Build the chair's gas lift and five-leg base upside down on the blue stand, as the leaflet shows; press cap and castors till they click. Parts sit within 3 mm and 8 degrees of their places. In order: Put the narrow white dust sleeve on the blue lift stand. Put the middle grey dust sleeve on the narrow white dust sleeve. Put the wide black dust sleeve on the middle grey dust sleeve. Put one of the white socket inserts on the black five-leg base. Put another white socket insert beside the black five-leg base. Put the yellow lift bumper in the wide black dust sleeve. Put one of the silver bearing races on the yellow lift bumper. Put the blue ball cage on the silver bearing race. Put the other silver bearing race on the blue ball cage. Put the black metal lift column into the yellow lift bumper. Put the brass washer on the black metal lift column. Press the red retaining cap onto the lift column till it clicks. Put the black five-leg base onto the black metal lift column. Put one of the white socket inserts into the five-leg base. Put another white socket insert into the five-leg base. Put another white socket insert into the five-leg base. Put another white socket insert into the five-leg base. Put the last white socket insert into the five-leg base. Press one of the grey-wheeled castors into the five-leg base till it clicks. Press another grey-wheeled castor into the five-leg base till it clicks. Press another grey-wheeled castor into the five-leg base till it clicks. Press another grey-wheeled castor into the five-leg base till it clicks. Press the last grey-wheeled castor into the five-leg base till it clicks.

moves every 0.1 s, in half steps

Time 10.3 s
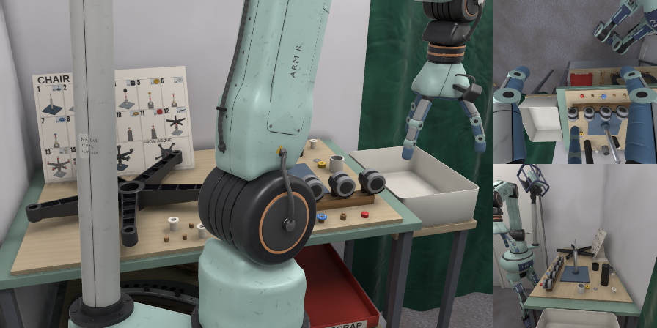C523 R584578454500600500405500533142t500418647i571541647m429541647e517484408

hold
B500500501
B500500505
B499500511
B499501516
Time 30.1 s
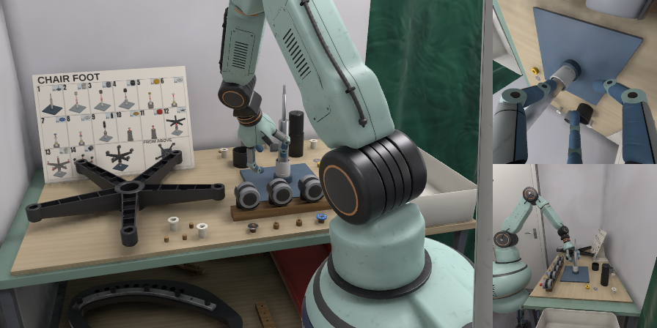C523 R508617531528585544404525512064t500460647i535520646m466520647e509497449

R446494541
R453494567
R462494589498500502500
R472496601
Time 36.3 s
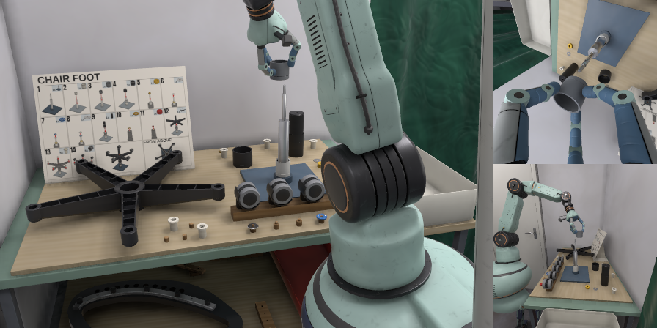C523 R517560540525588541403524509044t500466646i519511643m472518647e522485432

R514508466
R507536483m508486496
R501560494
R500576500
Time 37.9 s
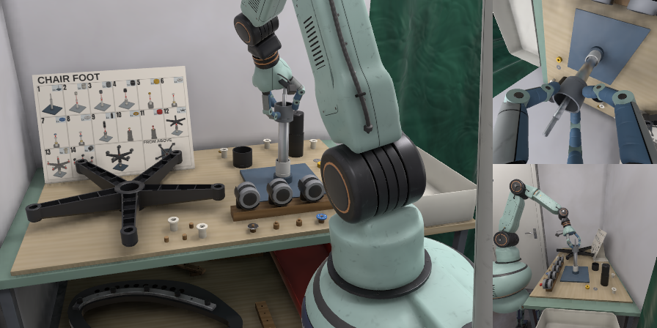C523 R519586535525588540403523509044t500466646i519511643m471518647e520487436

R500518500
R500524500
R500536500
R500548500
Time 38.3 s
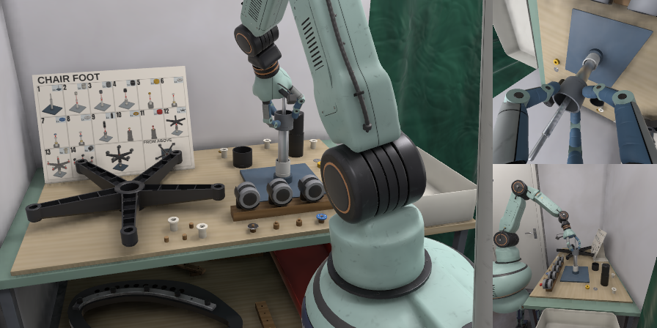C523 R519593535525588540403523509044t500466646i519511643m471518647e519488438

R500558500
R500564500
R500560500
R500552500
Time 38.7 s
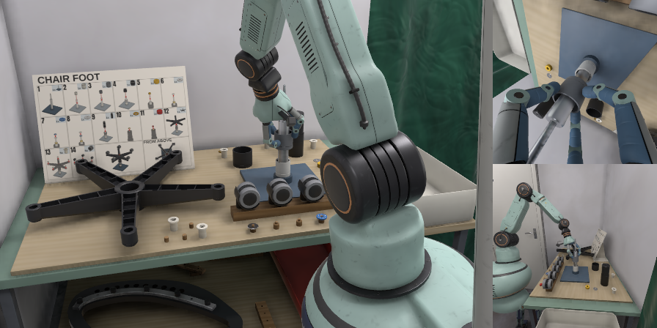C523 R519606535525588540403523509044t500466646i519511643m471518647e516492445

R500542500
R500536500
R500526500
R500516500t500508498m507492497
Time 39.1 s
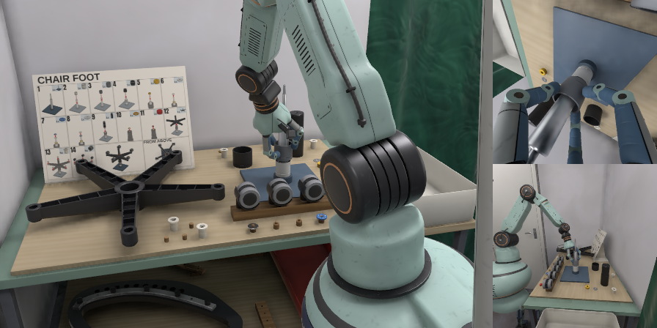C523 R519613535525588540403523509044t500466646i519511643m471518647e515495450

R500510498t500503499m502497499
Rt500499500i501501500m499500500
Rt500496500i503502500m497501500
Rt500495500i505503500m496502500
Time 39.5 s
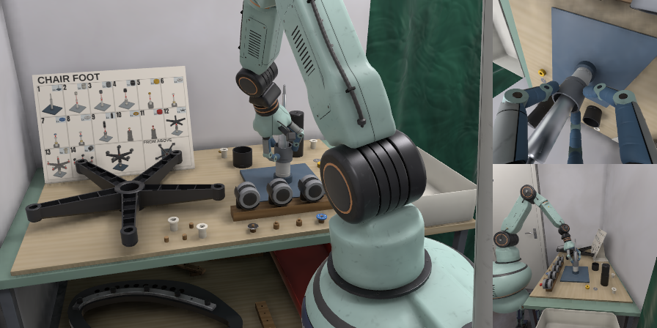C523 R519614535525588540403523509049t500463646i521512643m469519647e514495451

Rt500491500i513507502m492503500
Rt500494500i513508503m494502500
Rt500497500i512507503
Rm499500500
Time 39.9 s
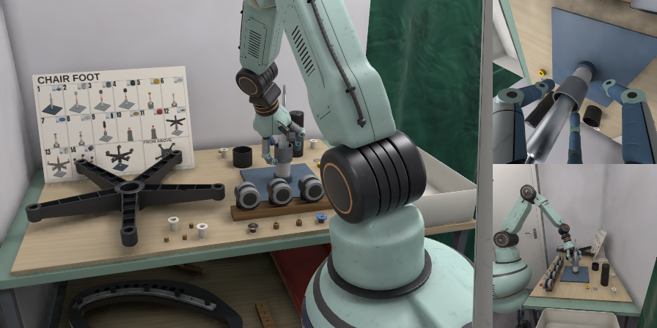C523 R519614535524588540403523509067t500457646i534520646m463521647e514495451

Rt500501500
hold
hold
R495482493
R487466483t500496500i504502500m497502499
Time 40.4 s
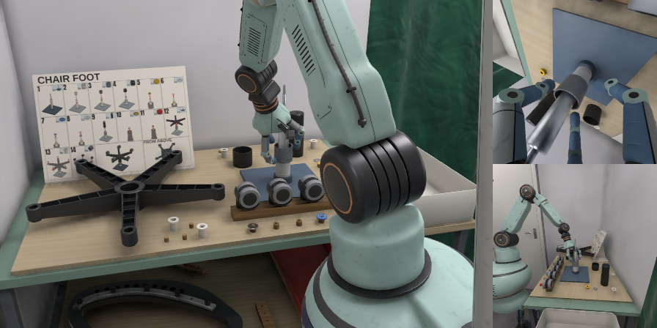C523 R518612534525588540403523509068t500457646i536521646m463521647e514494449

R472468477
R457482480500502500500m497502500
R444494494498504500500
R437504509
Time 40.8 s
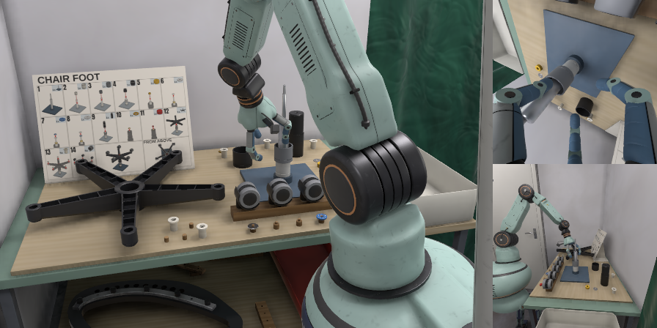C523 R508608531525588539403523510076t500454646i539523646m460523647e512493445

R437512535
R441516558498500502500
R448522576
R454526583498498502500
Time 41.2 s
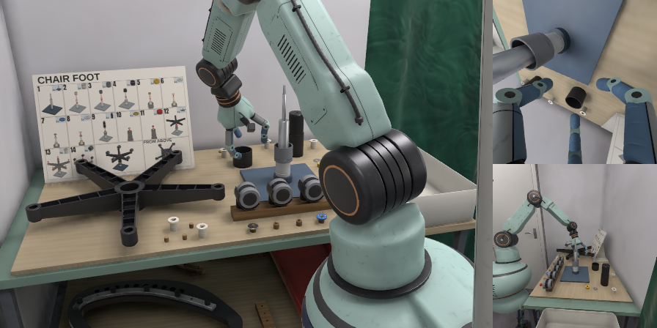C523 R495612544525589537403523510076t500454646i539523646m460524647e506501455

R463526583
R470526578500498502500
R475526569
R482524556502498502500
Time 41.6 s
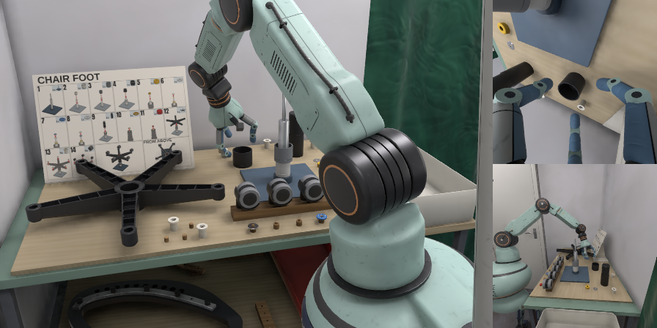C523 R488618560524590536403523509076t500454646i539523646m460524647e502514468

R491524539
R500524524
R502516513
hold
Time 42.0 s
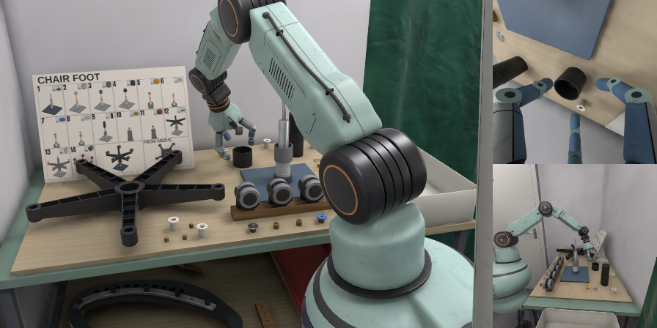C523 R488622565524590537403522508076t500454646i539523646m460524647e501520473

hold
hold
R503510505
R506522509
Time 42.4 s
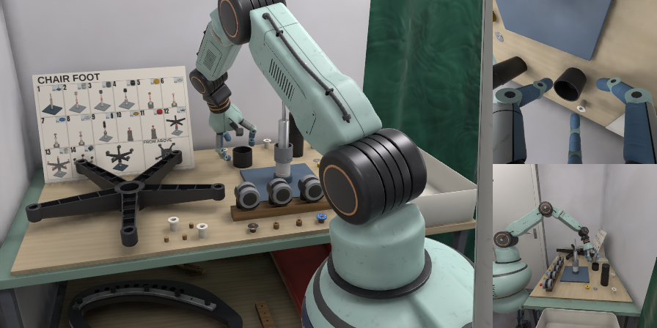C523 R488624565524590537403522508076t500454646i539523646m460524647e501520473

R508528512
R508528512
R506526509
R504520509
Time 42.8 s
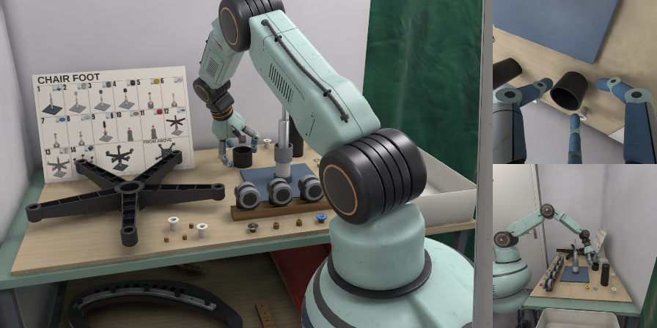C523 R490630568524590537403522508076t500454646i539523646m460524647e501524476

R505516507
R503512505
hold
hold
R500500500t500505500i496498500m504497500
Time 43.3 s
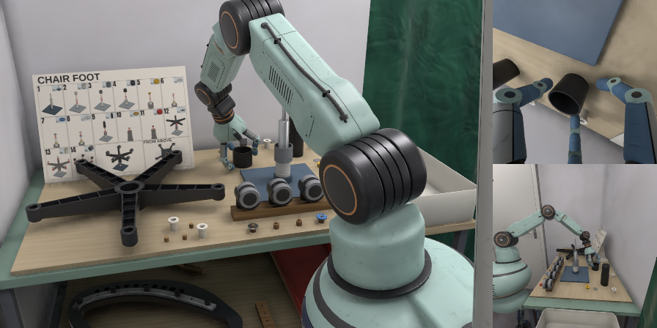C523 R490632569523590537403522508076t500454646i539523646m460524647e501526478

R500500500498500500500
Rm504497500
Rt500505500i496498500m504497500
Ri496498500m505498500
Rt500501500i498499500m503499499
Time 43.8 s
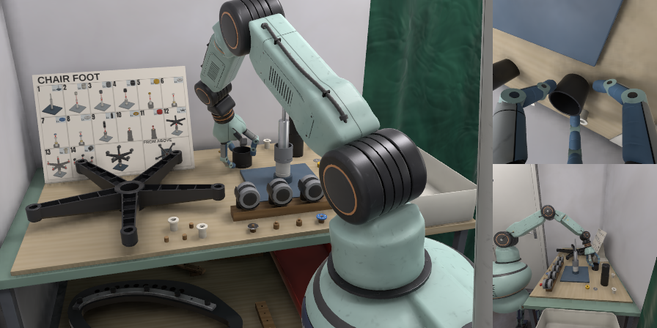C523 R490632568524590537403522508065t500460647i534520646m464521647e501526478

Rt500504499i495497499m507495498
Rt500508498i491495498m510492497
Rt500509498i491495498
Rt500511498i492495498m511491498
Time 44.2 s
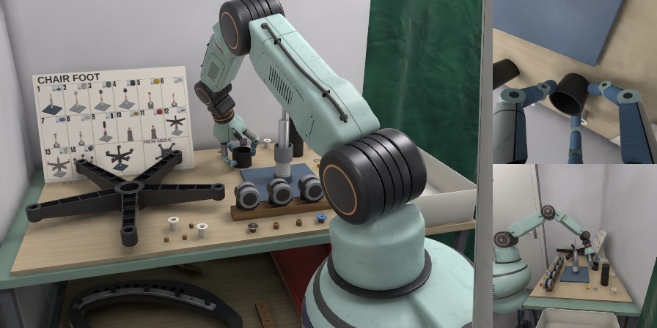C523 R490632568524590537403522508057t500460646i526515645m467522646e501526478

Rm510490498
hold
Rm509488497
R500498500t500509498i501500500m508489497
R500480500t500508499i501501501m507489498
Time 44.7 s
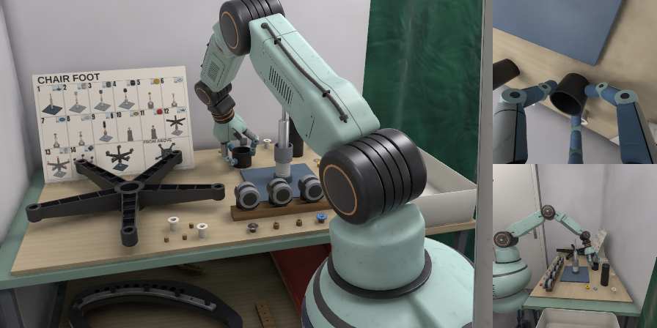C523 R490631568524590537403522508054t500461646i523513644m467522646e501526478

R503458496i502501501
R510436488m506489498
R518424479t500507498i502501500
R525414472t500506499i503502501m505491499
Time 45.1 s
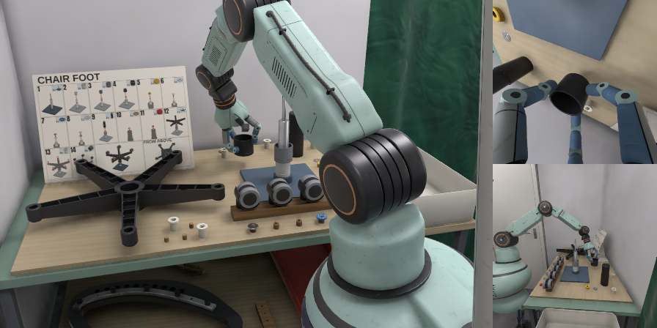C523 R492619566523590537403522508056t500461647i524514645m467521647e504518473

R530408467500500500500t500505499i503502501m504492499
R531406465t500508498i501500500m506490498
R528406467t500510498i496498499m510488497
R528404467498500500500
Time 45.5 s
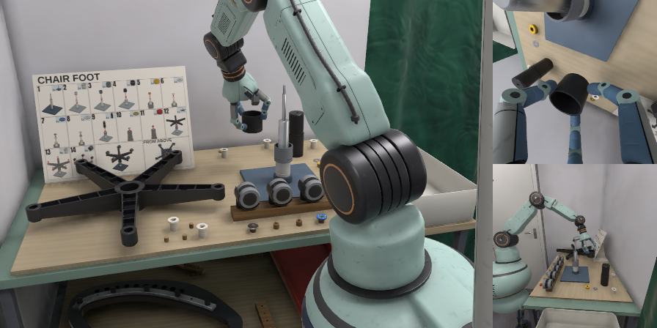C523 R499598559523590537403522508057t500461647i526515645m466521647e510503461

R531406465i496498499
R531408463i499499500
R531406463t500508498i502501500m507490497
R531406463t500506499i504502501m505491498
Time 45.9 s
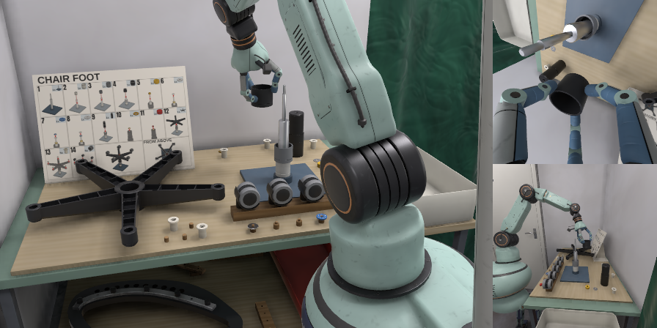C523 R506577551523590537403521507055t500461647i523513644m466521647e516493448

R533412463t500505499i505503501m504492498
R534424459t500506499i503502501m505492499
R537440454t500509498i498499499m509490497
R535460453498500500500t500510498i496498499m511489497
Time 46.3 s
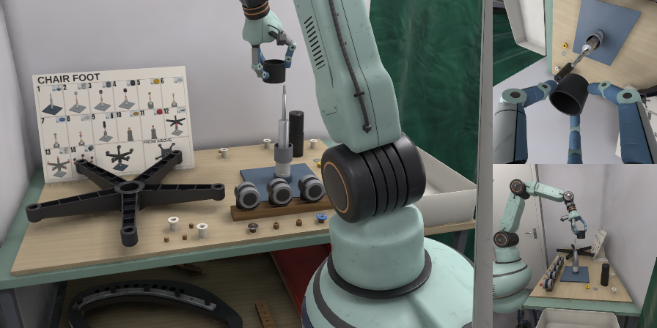C523 R514560542523590537403522507058t500461647i527515645m465521647e521487436

R532482459i495497499
R521512471
R511538484498502500500i499499500
R505562493t500508498i502501500m507490497
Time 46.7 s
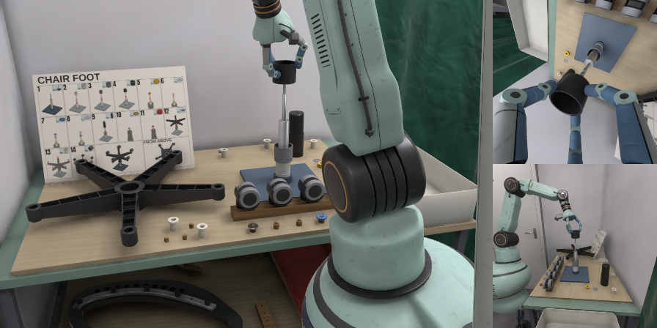C523 R519561535523590536403521508054t500461647i522513644m466521647e523485429

R500576498t500506499i505503501m505491499
R500574500t500505499i506504501m503493499
R500564500i504502501m505492499
R500552500t500508498i499499499m509490497
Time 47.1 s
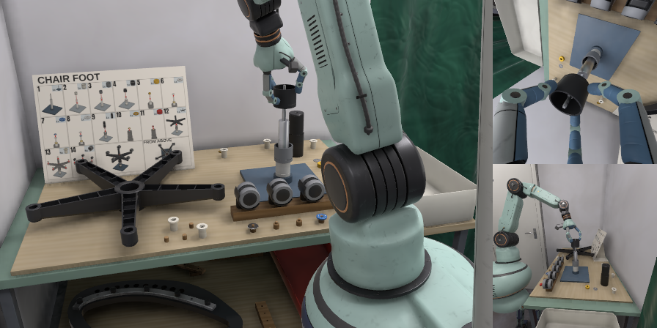C523 R519577535523591536403522508059t500461647i527516645m465521647e521486434

R500540500t500510498i495497499m511489497
R500520500
hold
R500500500t500509498
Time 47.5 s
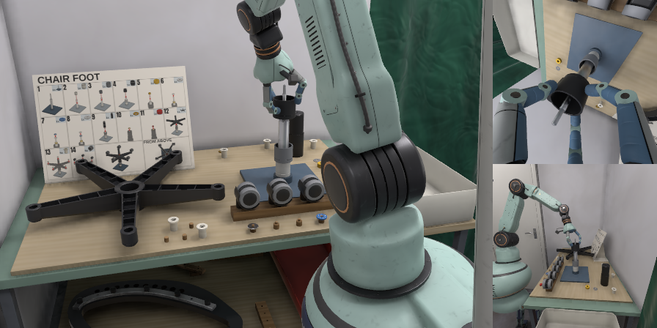C523 R519582535523591536403522508054t500461647i523513644m466521647e521487436

Rt500507498i502501500m507490497
R500502500t500505499i505503502m504492499
R500508500t500504499i506504502m503493499
R498514500498500500500t500506499i502502501m505491499
R498514500t500509498i497498499m510489497
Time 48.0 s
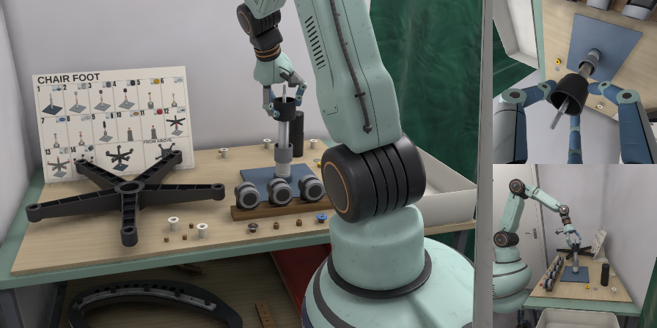C523 R519584534523591535403522508059t500460646i527516646m465521647e520487437

R500512500t500510498i495497498m511489497
R500514500m511489496
R500518500
R500526500t500509498i501500500m508489497
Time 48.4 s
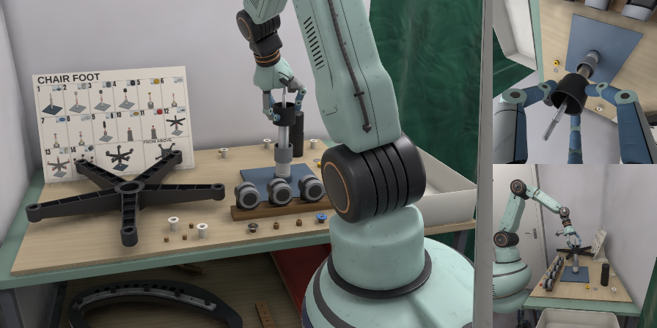C523 R519587535523591535403522508054t500461646i523513644m466521647e520488438

R500536500t500508499i502501501m506490498
R500544500t500507498i503502501m505490498
R500544500t500507499
R500540500m505491498
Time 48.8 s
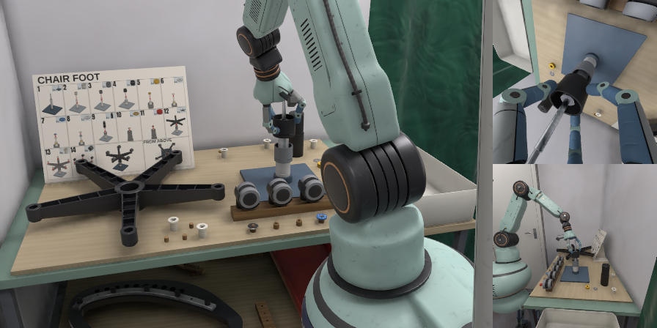C523 R519596535523591535403522508057t500460647i525514645m465521647e518490442

R500532500t500509498i499499500m508490498
R500524500t500510498i497498499m510489497
R500516500t500508498i498499499m508492498
R500508500t500502500i500501500m503497500
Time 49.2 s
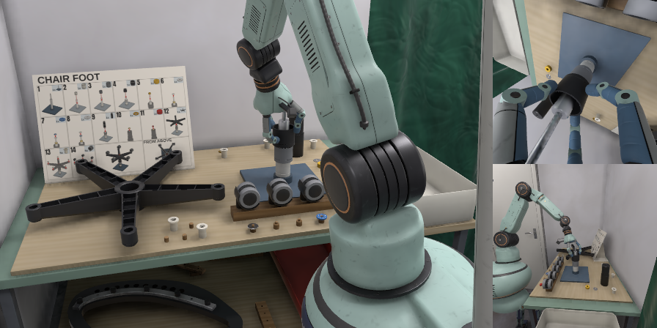C523 R519602535523591535403522508055t500461647i523513644m465521647e517491445

Rt500498500i503502501m499500500
Rt500496500i505503501m497501500
Rt500495500i506503501m495502500
Rt500490500i514508501m491504500
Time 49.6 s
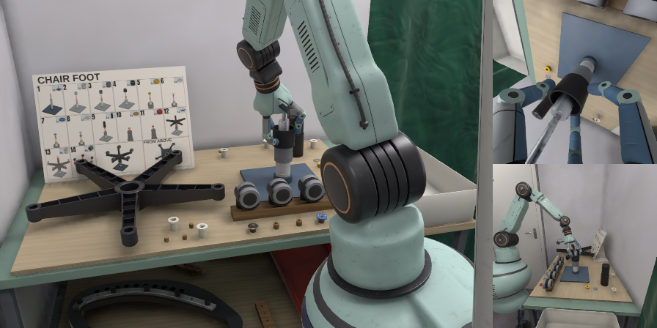C523 R519602534523591535403522508063t500457647i527516645m463522647e517491445

Rt500494500i513507501m495502500
Rt500497500i511506501
hold
Rt500501500
